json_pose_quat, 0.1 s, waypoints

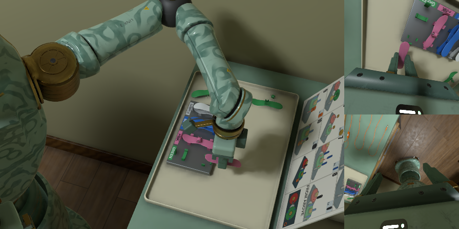R 449 17 277, 0 0 -100, 0 -100 0, 110. L 352 531 73, 2 -1 -100, -76 65 -2, 17. Base. Camera 881 111 1096, -54 29 -79, 48 88 0
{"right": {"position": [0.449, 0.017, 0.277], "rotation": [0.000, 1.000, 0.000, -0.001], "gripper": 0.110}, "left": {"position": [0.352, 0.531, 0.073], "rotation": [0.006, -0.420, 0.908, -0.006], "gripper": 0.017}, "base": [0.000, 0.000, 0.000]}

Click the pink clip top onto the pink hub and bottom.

{"left": {"position": [0.341, 0.527, 0.069], "rotation": [0.000, -0.523, 0.852, -0.004], "gripper": 0.010}}
